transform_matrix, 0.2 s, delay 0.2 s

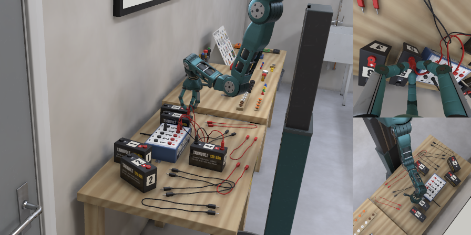R 395 -196 148, 4 15 -99, 9 98 15, 21, tips 0 -16 151, 18 10 152, -17 10 152. Base. Camera -56 1632 888, 25 -89 -39, -95 -30 6
matrix: -0.996 0.086 0.036 0.395 0.090 0.985 0.149 -0.196 -0.023 0.151 -0.988 0.148; gripper: 0.021; thumb: 0.000 -0.016 0.151; index: 0.018 0.010 0.152; middle: -0.017 0.010 0.152
base: 0.000 0.000 0.000

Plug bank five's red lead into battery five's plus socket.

matrix: -0.990 0.138 0.001 0.395 0.138 0.990 -0.001 -0.193 -0.001 -0.001 -1.000 0.154; gripper: 0.022; thumb: 0.000 -0.019 0.152; index: 0.017 0.010 0.152
